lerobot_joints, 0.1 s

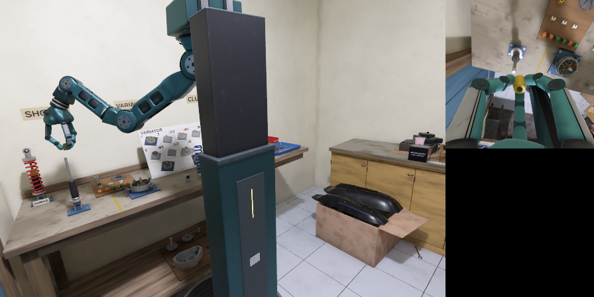R joints -47 53 79 18 -96 159, 447 439 1069, -1 -1 -100, -25 -97 1, 19, tips 0 -18 152, 15 9 152, -15 9 152. Torso joints 695. Base. Camera -648 431 1233, 79 -56 -25, -59 -80 -8
{"j1.pos": -46.7, "j2.pos": 52.9, "j3.pos": 79.0, "j4.pos": 18.2, "j5.pos": -96.0, "j6.pos": 158.9, "grip.pos": 13, "thumb_x.pos": 0.0, "thumb_y.pos": -18.3, "thumb_z.pos": 151.6, "index_x.pos": 15.4, "index_y.pos": 8.9, "index_z.pos": 151.6, "middle_x.pos": -15.4, "middle_y.pos": 8.9, "middle_z.pos": 151.7, "t1.pos": 694.9, "forward.pos": 0.0, "left.pos": 0.0, "turn_left.pos": 0.0}

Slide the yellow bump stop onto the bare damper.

{"j1.pos": -47.5, "j2.pos": 52.3, "j3.pos": 76.1, "j4.pos": 18.5, "j5.pos": -92.2, "j6.pos": 157.4, "grip.pos": 3, "thumb_x.pos": 0.0, "thumb_y.pos": -4.7, "thumb_z.pos": 144.6, "index_x.pos": -1.6, "index_y.pos": -3.6, "index_z.pos": 140.6, "middle_x.pos": 2.5, "middle_y.pos": -4.1, "middle_z.pos": 139.8, "t1.pos": 694.9, "forward.pos": 0.0, "left.pos": 0.0, "turn_left.pos": 0.0}
